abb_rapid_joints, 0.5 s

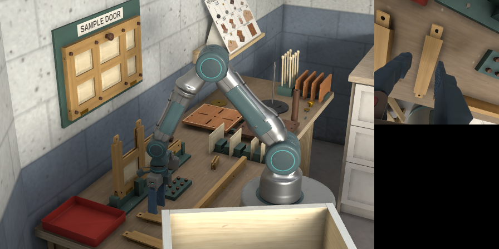R joints -19 33 122 0 25 -164, 452 145 70, -1 0 -100, 6 -100 0, 54. Torso joints 136. Base. Camera -509 1792 1310, 41 -80 -43, -89 -45 0
MoveAbsJ [-19.1,32.6,122.5,-0.3,25.2,-164.2], vmax, fine, tool0;
g_MoveTo 53.7;
Set_torso [135.8];
Set_base [0.0,0.0,0.0];

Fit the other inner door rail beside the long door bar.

MoveAbsJ [-18.7,34.5,122.3,-0.3,23.5,-164.5], vmax, fine, tool0;
Set_base [0.0,0.1,0.0];
